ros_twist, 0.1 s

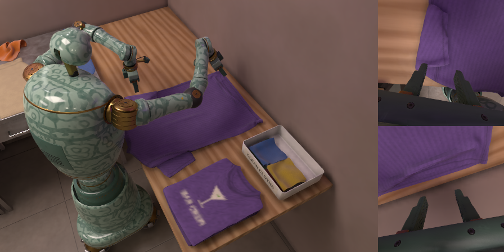R 708 -378 936, 37 -35 -86, 68 73 0, 51. L 395 -36 932, 0 0 -100, -67 -74 -1, 50. Base. Camera -460 -877 1984, 55 34 -77, 49 -87 -3

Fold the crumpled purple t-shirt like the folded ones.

right_twist: {linear: {x: 0.000, y: 0.000, z: 0.000}, angular: {x: 0.00, y: 0.00, z: 0.00}}
right_gripper: {position: 0.051}
left_twist: {linear: {x: 0.000, y: 0.000, z: 0.000}, angular: {x: 0.00, y: 0.00, z: 0.00}}
left_gripper: {position: 0.050}
cmd_vel: {linear: {x: 0.000, y: 0.000}, angular: {z: 0.08}}
